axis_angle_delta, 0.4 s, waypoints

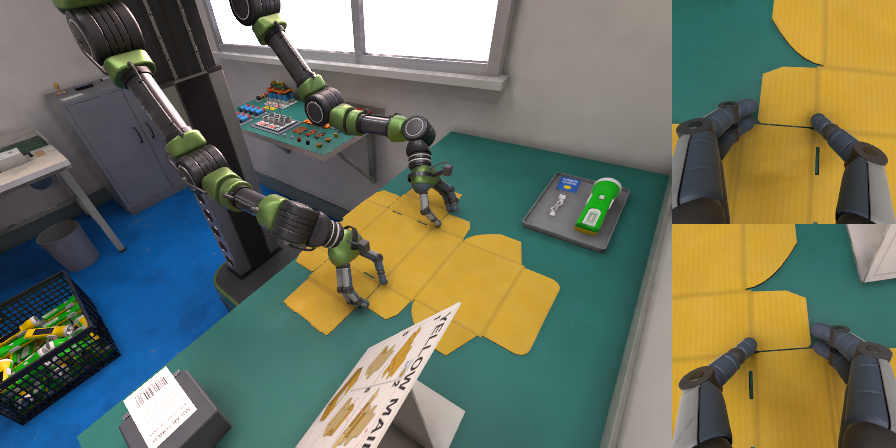R 782 -156 23, 58 -2 -81, -1 -100 1, 61, tips 0 -39 145, 12 38 146, -12 41 147. L 786 170 24, 58 0 -82, -1 -100 -1, 61, tips 0 39 146, 12 -37 146, -12 -41 148. Base. Camera 1082 -510 602, -57 53 -63, 74 66 -12

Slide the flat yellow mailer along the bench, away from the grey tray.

right position: -5.9 0.4 -0.4; rotation: 0.82 0.57 0.00 1.1; gripper: 6.0; thumb: 0.0 0.0 0.0; index: 0.0 0.0 0.0; middle: 0.0 -0.4 0.0
left position: -6.0 -0.3 -0.2; rotation: -0.55 0.52 0.65 0.7; gripper: 6.0; thumb: 0.0 0.0 0.0; index: 0.0 0.0 0.0; middle: 0.0 0.4 -0.1
base: 0.0 0.0 0.0
